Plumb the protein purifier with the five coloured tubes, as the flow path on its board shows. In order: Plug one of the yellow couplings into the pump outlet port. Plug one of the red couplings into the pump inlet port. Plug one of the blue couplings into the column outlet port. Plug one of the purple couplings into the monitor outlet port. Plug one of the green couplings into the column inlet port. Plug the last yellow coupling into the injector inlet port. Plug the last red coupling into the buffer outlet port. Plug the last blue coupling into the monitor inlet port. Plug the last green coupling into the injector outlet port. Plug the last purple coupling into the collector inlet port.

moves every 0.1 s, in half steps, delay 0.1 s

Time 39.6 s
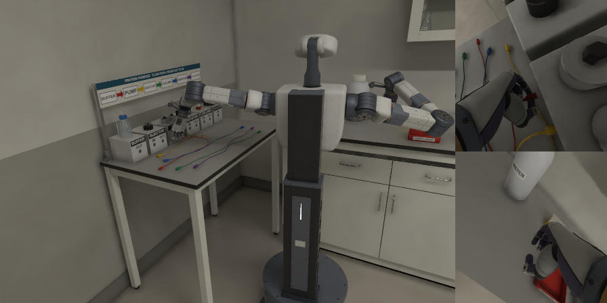C522 R711624673500600500537500593013t517527606i517567608m506543574r490540566l478539560e723613579 L412650693496593536544469584000t517464605i519442607m507455562r490457556l478458551e454570624

L490500507500496500500
L492502507498494501500
L490500507498490499500
L490500507499490498500
L492502507499492498500
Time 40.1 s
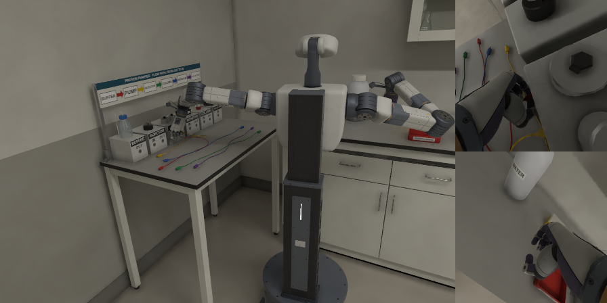C522 R711624673500600500537500593013t517527606i517567608m506543574r490540566l478539560e723613579 L410649695495594535540470587000t516463605i519442607m507455562r490457556l478458551e454572628

hold
hold
hold
L488500508499494498500
L482500511499488496500t507475482
L479502512497486497500
